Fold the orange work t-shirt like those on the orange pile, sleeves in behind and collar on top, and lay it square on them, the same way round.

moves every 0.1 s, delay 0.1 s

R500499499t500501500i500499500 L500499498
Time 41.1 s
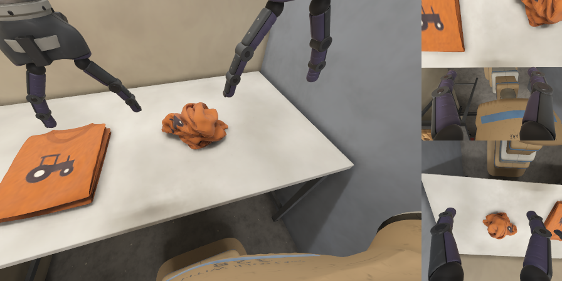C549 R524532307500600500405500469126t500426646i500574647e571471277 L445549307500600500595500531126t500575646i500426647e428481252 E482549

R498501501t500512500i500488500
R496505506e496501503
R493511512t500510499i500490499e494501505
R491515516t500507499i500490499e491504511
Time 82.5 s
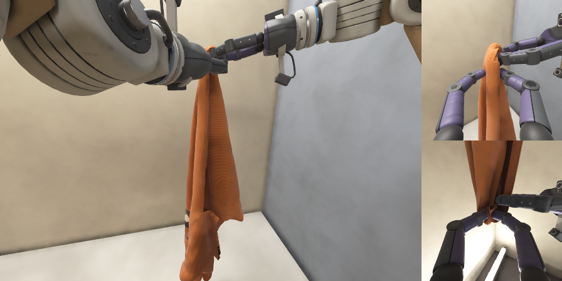C519 R502486341406521527472499404001t500488644i500505643e595514301 L496493337529500596596500471020t500518646i500481647e427488245 E486518

Lt500495500i500505500
Lt500495500i500505500
Lt500495500i500505500
Lt500495500i500506500
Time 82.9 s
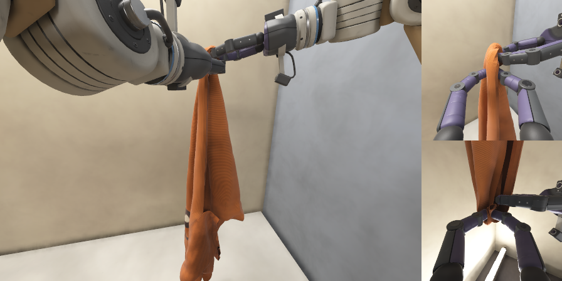C519 R502486341406521527472499404001t500488644i500505643e595514301 L496493337529500596596500471007t500511646i500487647e427488245 E486518

Lt500495500i500506500
Lt500494499i500507499
Lt500493499i500508499
Lt500492496i500512494
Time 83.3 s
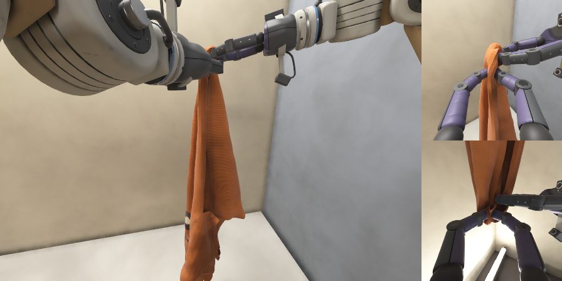C519 R502486341406521527472499404001t500488644i500505643e595514301 L496493337529500596596500471002t500508647i500490648e427488245 E486518

Lt500478488i500532481
Lt500466477i500546464
Lt500463474i500550458
hold
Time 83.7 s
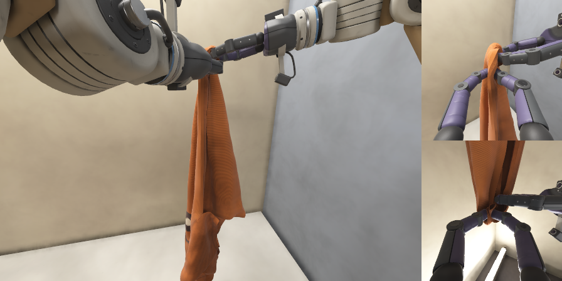C519 R502486341406521527472499404001t500488644i500505643e595514301 L496493337529500596596500471000t500507647i500490648e427488245 E486518

hold
hold
hold
hold
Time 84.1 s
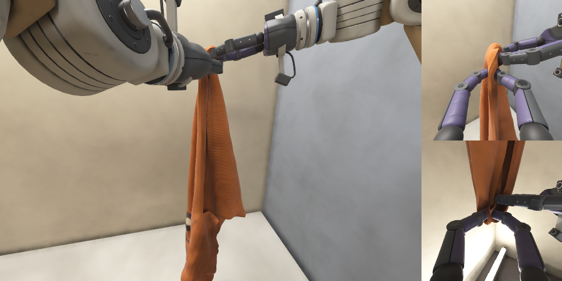C519 R502486341406521527472499404001t500488644i500505643e595514301 L496493337529500596596500471000t500507647i500490648e427488245 E486518

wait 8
Ri500462471
Rt500522487i500471481
Rt500503497i500495497
Rt500488501i500517503
Rt500486502i500522504
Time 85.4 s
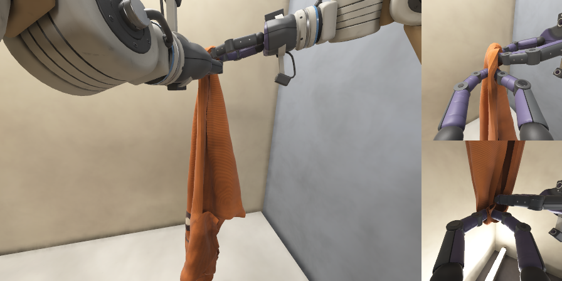C519 R502486341406521527472499404001t500487645i500505643e595514301 L496493337529500596596500471000t500507647i500490648e427488245 E486518

Rt500485502i500524504
Rt500493501i500511502
Rt500499500i500503500
hold
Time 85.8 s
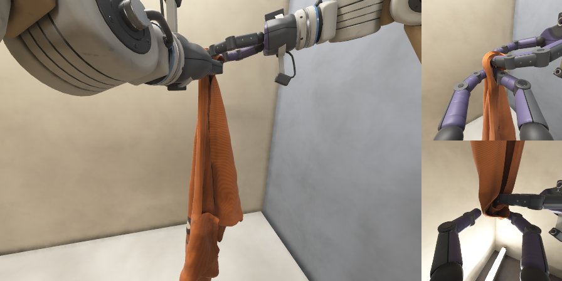C519 R502486341406521527472499404039t500472646i500528647e595514301 L496494337529500596596500471000t500507647i500490648e427488245 E486518

Ri500498500
Ri500499500
hold
hold
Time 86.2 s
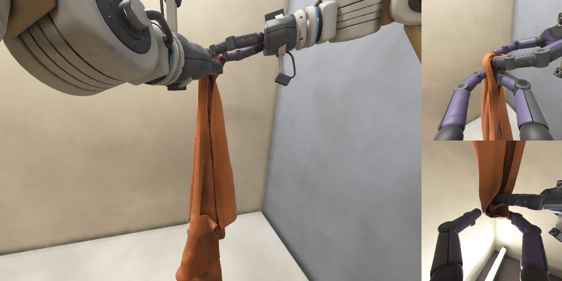C519 R502486341406521527472499404037t500473646i500526647e595514301 L496493337529500596596500471000t500507647i500490648e427488245 E486518

hold
hold
hold
hold
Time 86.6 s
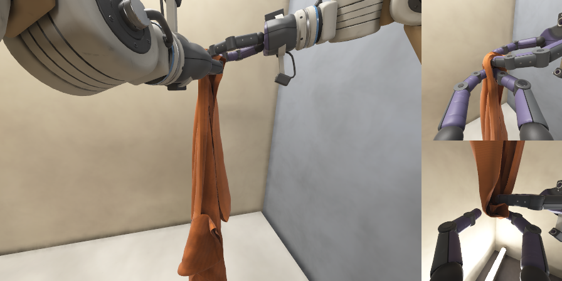C519 R502486341406521527472499404037t500473646i500526647e595514301 L496493337529500596596500471000t500507647i500490648e427488245 E486518

hold
R497499497
hold
hold
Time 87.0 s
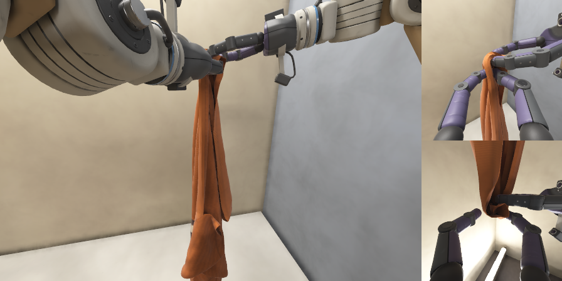C519 R502486341406521527472499404037t500473646i500526647e595514301 L496493337529500596596500471000t500507647i500490648e427488245 E486518

R498498498
hold
hold
hold
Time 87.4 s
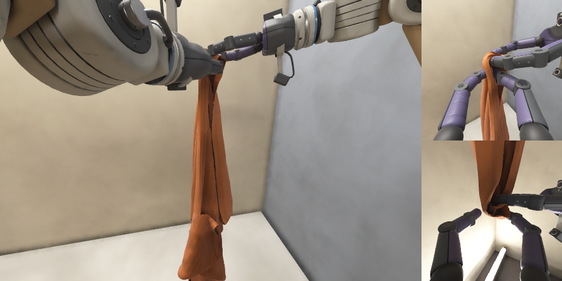C519 R502486341406521527472499404037t500473646i500526647e595513301 L496493337529500596596500471000t500507647i500490648e427488245 E486518

hold
R503498497t500498500i500502500
R506497496
R509495496t500499500 L498498498
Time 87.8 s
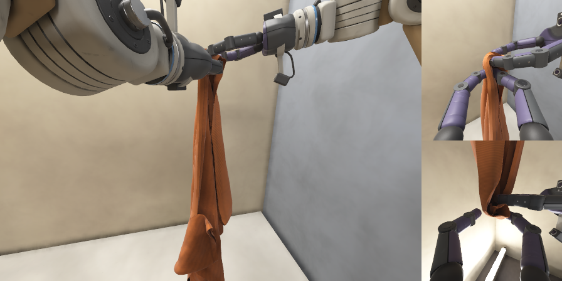C519 R502486341406521527472499404037t500473646i500526647e595513301 L496493337529500596596500471000t500507647i500490648e427488245 E486518

R509494496 L497498498501500500500
R508494496 L494498499
R507495497t500495500i500505500 L490498501502499499500
R506497499 L484498503503499499500
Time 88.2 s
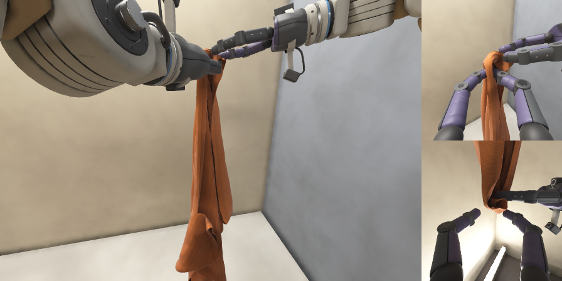C519 R506484340406521527472499404040t500471646i500528647e597513300 L495493338529499596596500471000t500507647i500490648e426488246 E486518

R504498501 L480498505504499499500
R500500504 L476498506505499499500
R498501505 L472497507507498498500
R497502506 L470497508507498498500
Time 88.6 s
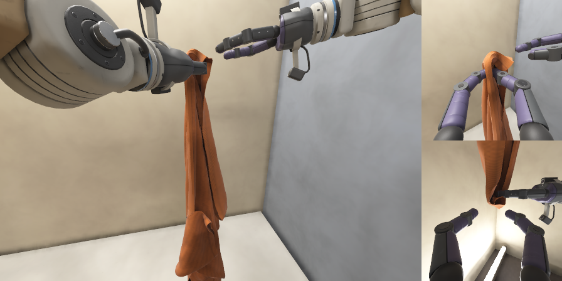C519 R509484342406521527472499404049t500467646i500533647e597512299 L488493340527493596596500473000t500507647i500490648e419490247 E486518

R497502506 L470497508506498498500
R495504507500502500500 L470496508506498499500
R494506507500503500500t500497500i500503500 L470496509505499499500
R491509508501504501500 L471496510504499499500
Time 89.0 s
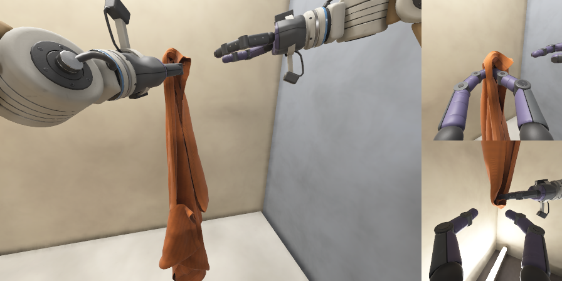C519 R508486345406521528471499404049t500467646i500533647e596513300 L476492344524484596597500476000t500507647i500490648e410493247 E486518

R489511509501505501500 L471495511503499499500
R488514510501507501500 L471494512
R487516511501508501500 L471494512
R486517511501509501500 L471494512
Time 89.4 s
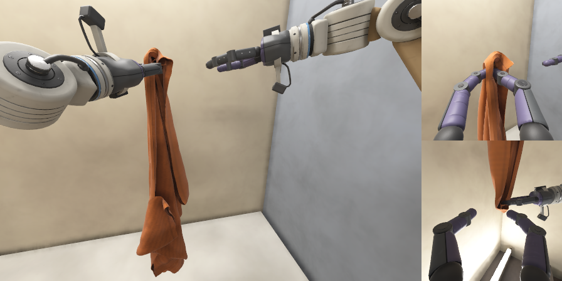C519 R504491350408520535464500407055t500464646i500535647e596517303 L464490350523480595597500477000t500507647i500490648e402497247 E486518

R486518511501509501500 L471493512
R486518511501508501500 L471493512
R486519511501508501500 L473494512
R486520510501508502500 L475495511e493506502
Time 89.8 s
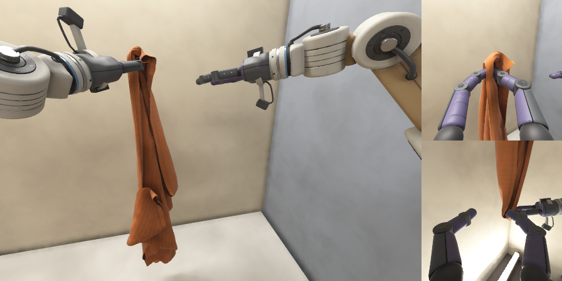C519 R499497356413518545454500411055t500464646i500535647e595522306 L453489355523480595597500477000t500507647i500490648e395501247 E486518

R487522508501508502500 L477495510
R489525504502507502500 L482495508
R490524502502506502500 L486496507
R494515500 L491497504
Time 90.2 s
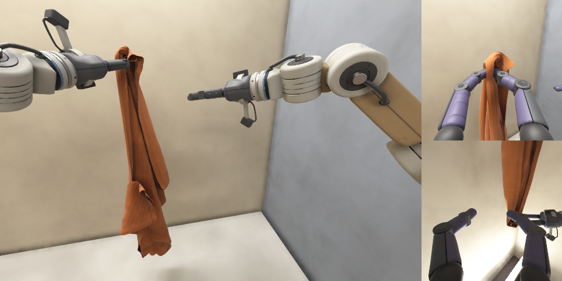C519 R493509361419515556443500418055t500464646i500535647e594528309 L442487361523480595597500477000t500507647i500490648e393503247 E486518

R498505498501501501500
hold
L501498497
hold
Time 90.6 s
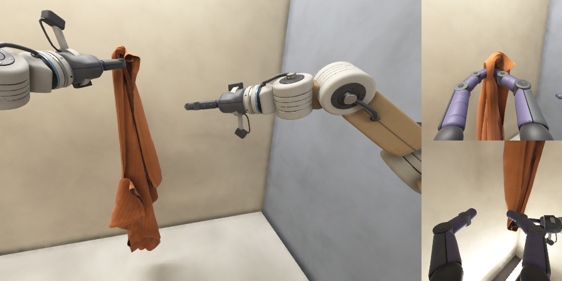C519 R492513361420512559441500420055t500464646i500535647e594531310 L440487363523480595597500477000t500507647i500490648e392504247 E486518

R500499499
L501499499
hold
L501498498
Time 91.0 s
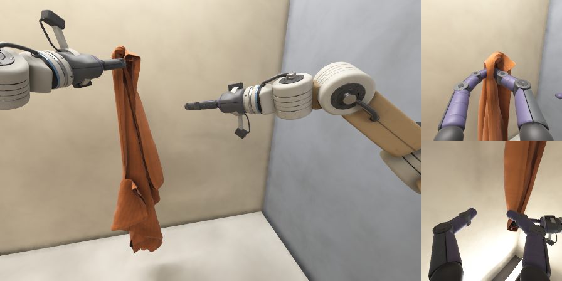C519 R492513362420512559441500420055t500464646i500535647e594531310 L440487363523480595597500477000t500507647i500490648e392504248 E486518

hold
hold
hold
hold
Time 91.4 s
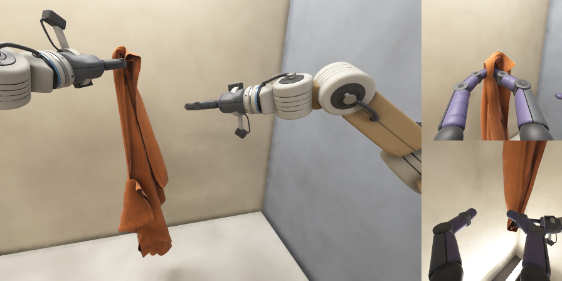C519 R492513361420512559441501420055t500464646i500535647e594531310 L440487363523480595597500477000t500507647i500490648e392504248 E486518

hold
hold
R497512498501502501500 L496498501
R494525498502504503500 L492498503501500499500
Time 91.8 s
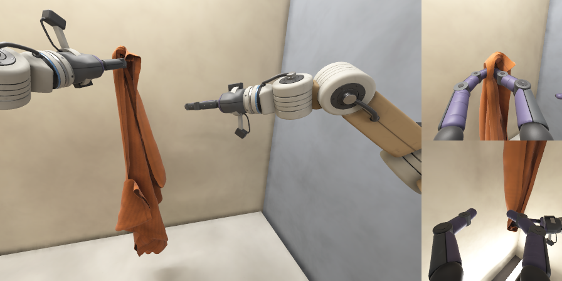C519 R492513361420512559441501420055t500464646i500535647e594531310 L440487363523480595597500477000t500507647i500490648e392504248 E486518

R491532499502505504500 L490498505
R491532499503505503500 L490498506
R491532498503505503500e497523505 L491497505
R492532497503505503500 L492497504
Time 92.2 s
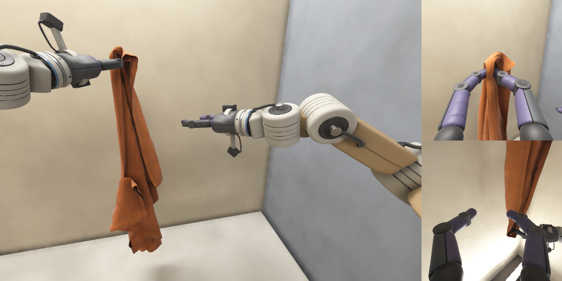C519 R489525362424507564435500424055t500464646i500535647e594540312 L436486365523479595597500477000t500507647i500490648e392505249 E486518

R493532495502504503500 L493497503
R494531495502503503500 L494497503
R495533494502503502500 L495498502
R496531494 L497498501
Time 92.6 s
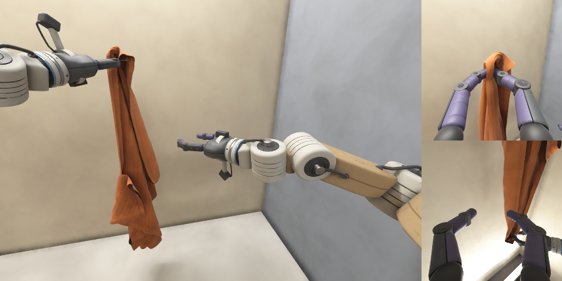C519 R486539361428502569431500428055t500464646i500535647e593551314 L433486368523479595597500477000t500507647i500490648e392506250 E486518

R497532492501501501500 L498498500
R498530491e499525497
R498531490e499526496
R499529491e497524496
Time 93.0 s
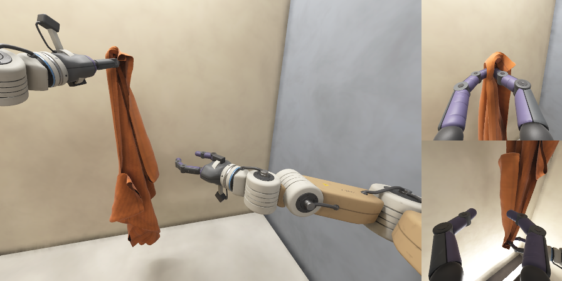C519 R484553359429501571429500429055t500464646i500535647e593562313 L432486369523479595597500477000t500507647i500490648e392507250 E486518

R499530491e497525495
R499528491e496525494
R499525492501500501500e495523494
R499522493e495519495
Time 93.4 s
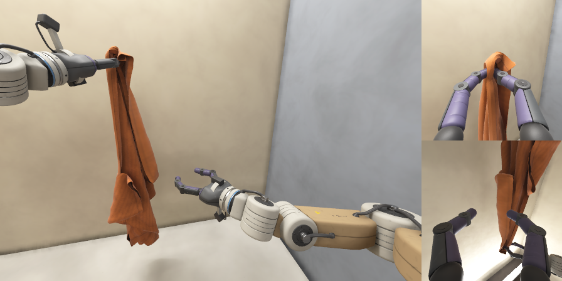C519 R483567355429501571429500429055t500464646i500535647e592572310 L432486369523479595597500477000t500507647i500490648e392507250 E486518

R499517494
R499512495
R500506497
hold
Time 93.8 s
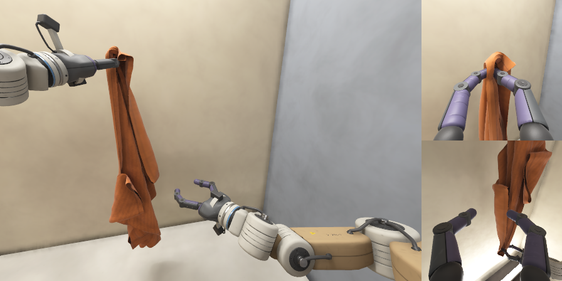C519 R483575354429500571429500429055t500464646i500535647e591579308 L432486369523479595597500477000t500507647i500490648e392507250 E486518

hold
hold
hold
hold
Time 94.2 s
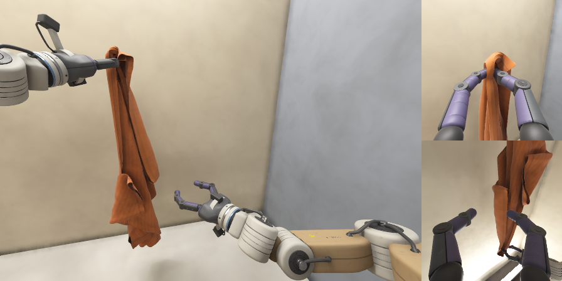C519 R483575354429500571429500429055t500464646i500535647e591580308 L432486369523479595597500477000t500507647i500490648e392507250 E486518

R501498499
hold
hold
R501499498
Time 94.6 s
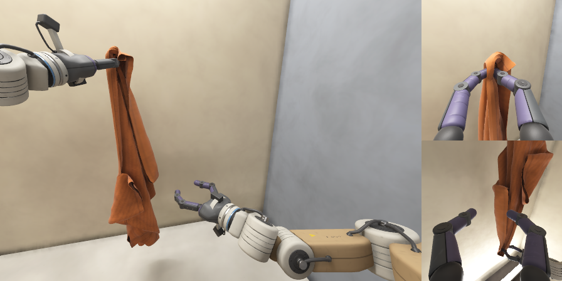C519 R483575354429500571429500429055t500464646i500535647e591579308 L432486369523479595597500477000t500507647i500490648e392507250 E486518

hold
hold
hold
hold
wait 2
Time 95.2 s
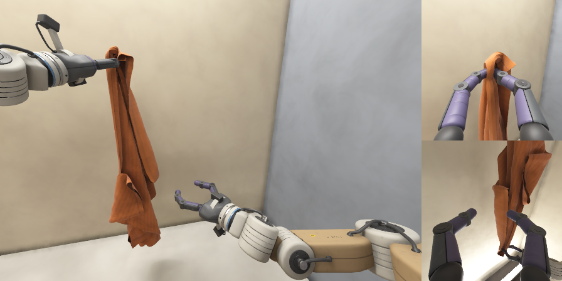C519 R483575354429500571429500429055t500464646i500535647e591579308 L432486369523479595597500477000t500507647i500490648e392507250 E486518

hold
R496499499501502501500t500503499i500496499
R491501500502504501500t500510498i500486497
R486502501503506502500t500505500i500493499
R483503501504508503500t500499501i500502501
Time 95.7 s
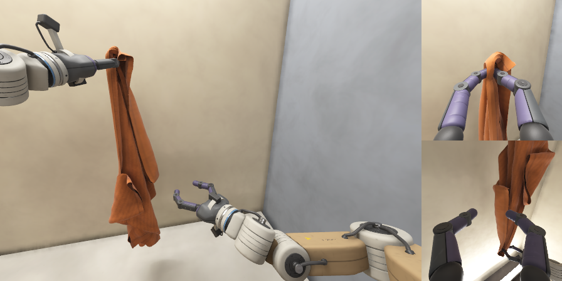C519 R481576354431499572428500431047t500467645i500531646e587582308 L432486369523479595597500477000t500507647i500490648e392507250 E486518

R479504502505510503500
R476505502506511503500
R475505502506512504500
R475504503505512504500
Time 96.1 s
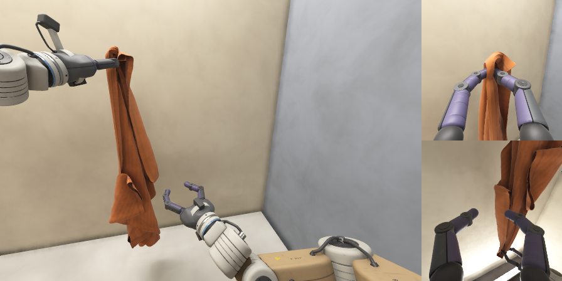C519 R473578356441491580420501441048t500467646i500532647e570591306 L432486369523479595597500477000t500507647i500490648e392506250 E486518

R475503503505511504500
R476502504505509503500e453502486
R478500506503507502500
R481498507502505502500
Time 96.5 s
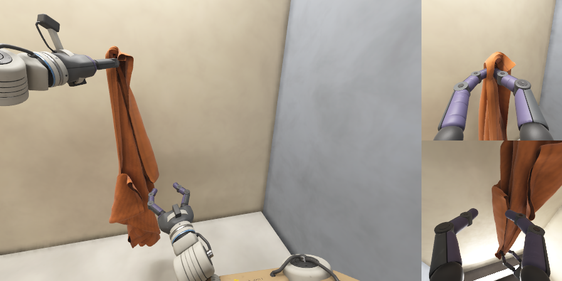C519 R463580358454482587411501454049t500467646i500533647e549595300 L432486369523479595597499477000t500507647i500490648e392506250 E486518

R484497507501503501500
R486497506
R490497505
R493497503
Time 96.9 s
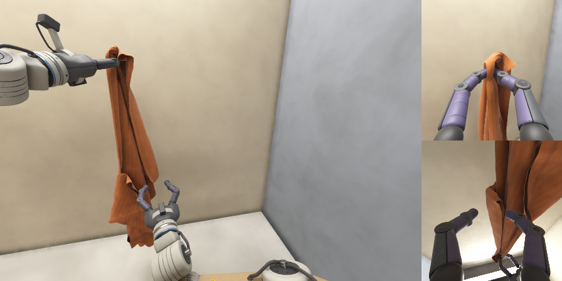C519 R455579362459480589409500458049t500467646i500533647e538593296 L432486369523479595597499477000t500507647i500490648e393506250 E486518

hold
hold
R502499499
hold
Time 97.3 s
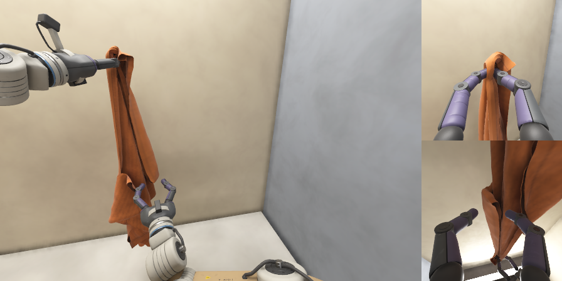C519 R452579363459480589409500458049t500467646i500533647e535593295 L432486369523479595597499477000t500507647i500490648e392506250 E486518

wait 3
R503498499
R504497499
hold
hold
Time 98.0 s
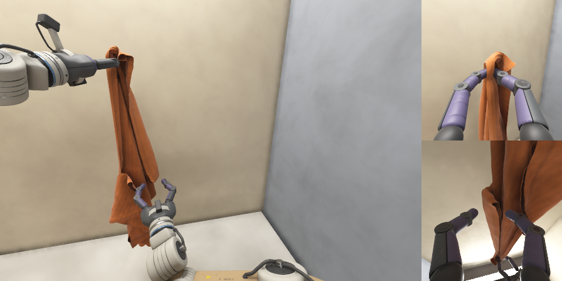C519 R453579363459480589409500458049t500467646i500533647e536593296 L432486369523479595597499477000t500507647i500490648e392506250 E486518

hold
R501499499t500501500i500499500
R500499501t500507499i500490498
R498498505t500501500i500498500
R496497508501500500500t500509498i500487497
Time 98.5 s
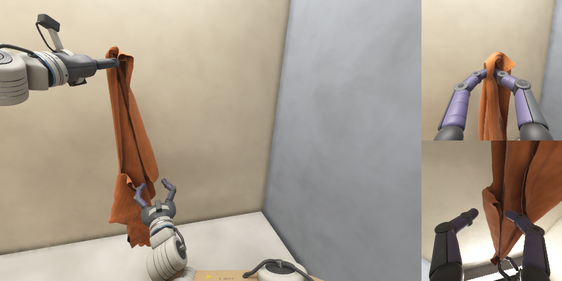C519 R452579364459480589409500458045t500469646i500531646e535592296 L432486369523479595597499477000t500507647i500490648e392506250 E486518

R495497509t500499500i500503500
R495498509i500503501
R498498506t500496501e494491503
Re498490506
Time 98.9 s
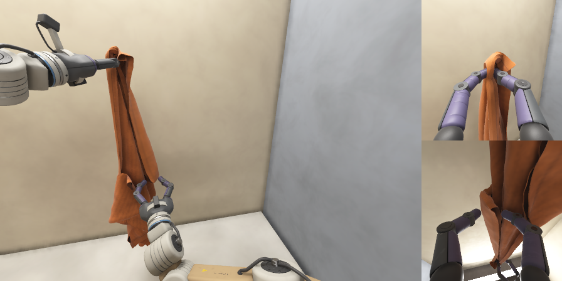C519 R450579368459479589409500458039t500471645i500527646e532590295 L432486369522479595597499477000t500507647i500490648e392506250 E486518

Rt500500501
R501496503t500501500e497493503
R498496507e494492502
R498495509
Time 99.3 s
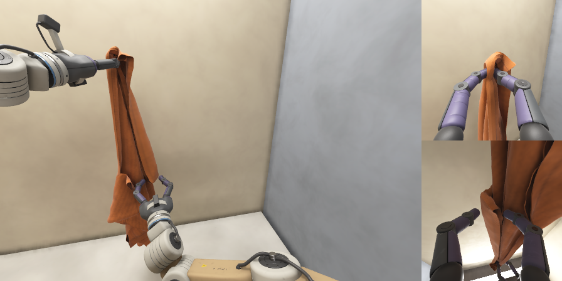C519 R449579369459479589409500458042t500470646i500529647e532588297 L432486369523479595597500477000t500507647i500490648e392507250 E486518

R499495507
R500496504
R501496502
hold
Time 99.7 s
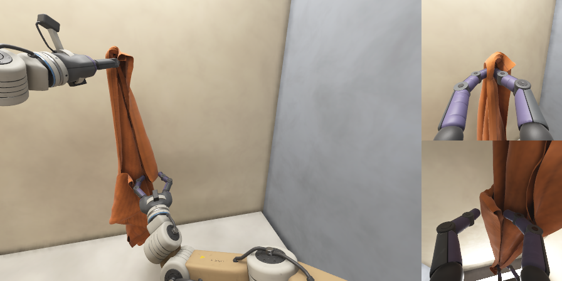C519 R448577373459480589409500458042t500471646i500529647e530585297 L432486369523479595597499477000t500507647i500490648e392506250 E486518

hold
hold
hold
hold
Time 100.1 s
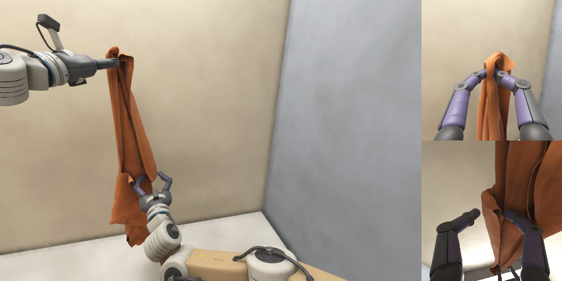C519 R448577373459480589409500458042t500471646i500529647e530585297 L432486369523479595597499477000t500507647i500490648e392506250 E486518

hold
hold
hold
hold
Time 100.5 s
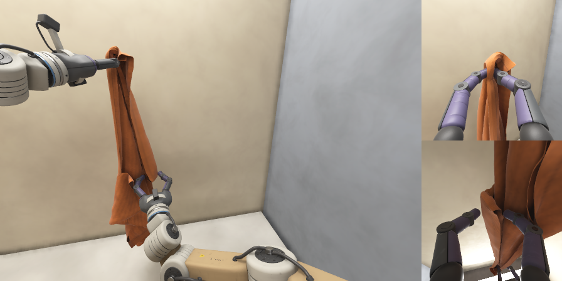C519 R448577373459480589409500458042t500471646i500529647e530585297 L432486369523479595597499477000t500507647i500490648e392506250 E486518

hold
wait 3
Rt500502500i500497500
Rt500505500i500495500
Ri500495500
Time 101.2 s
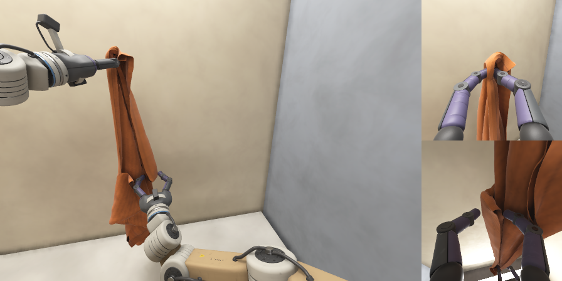C519 R448577373459480589409500458041t500471646i500529647e530585297 L432486369523479595597499477000t500507647i500490648e392506250 E486518

Rt500505500i500495500
Rt500505500i500495500
Rt500505500i500495500
Rt500505500i500495500
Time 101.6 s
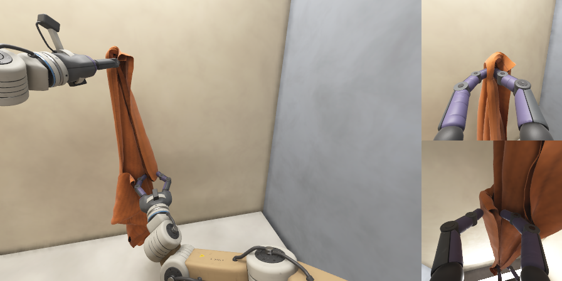C519 R448577373459480589409500458029t500478646i500523647e530585297 L432486369523479595597499477000t500507647i500490648e392506250 E486518

Rt500505500i500495500
Rt500505500i500495500
Rt500505500i500495500
Rt500505500i500494500
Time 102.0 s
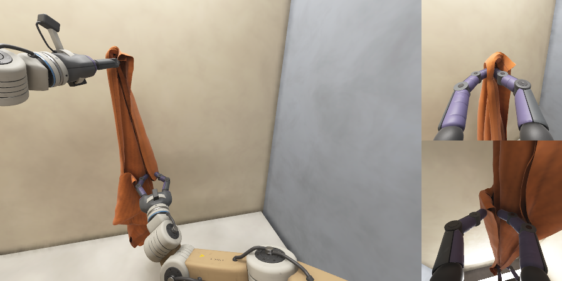C519 R448577373459480589409500458016t500484646i500517647e530585297 L432486369523479595597499477000t500507647i500490648e392506250 E486518

Rt500505500i500494500
Rt500505500i500494500
Rt500505500i500494500
Rt500505500i500494500
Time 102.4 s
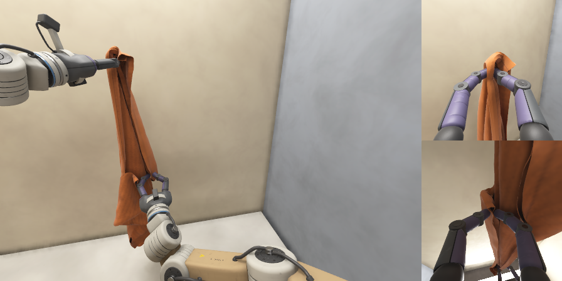C519 R448577373459480589409500458004t500490646i500511647e530585297 L432486369523479595597499477000t500507647i500490648e392506250 E486518

Rt500505500i500494500
Rt500506499i500492499
Rt500505498i500494497
Rt500519490i500473485
Rt500531480i500458469
Rt500537473i500450457
hold
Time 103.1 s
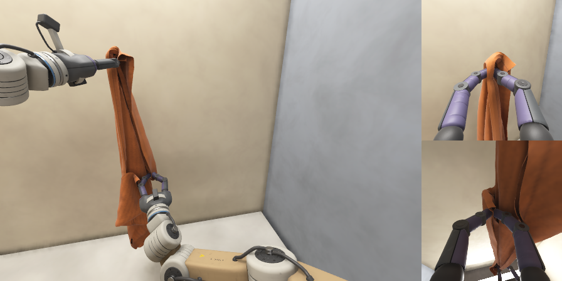C519 R448577373459480589409500458000t500493647i500508648e530585297 L432486369523479595597499477000t500507647i500490648e392506250 E486518

Rt500536474
hold
hold
hold
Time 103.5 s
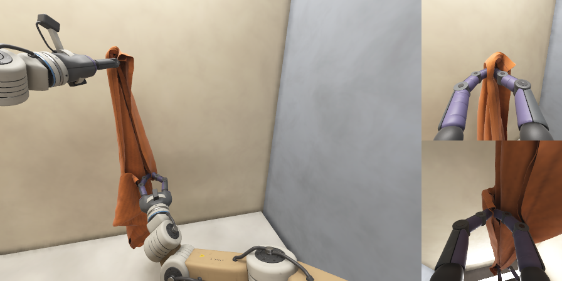C519 R448577373459480589409500458000t500493647i500508648e530585297 L432486369523479595597499477000t500507647i500490648e392506250 E486518

hold
hold
hold
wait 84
R506497499500500499500 L502499498
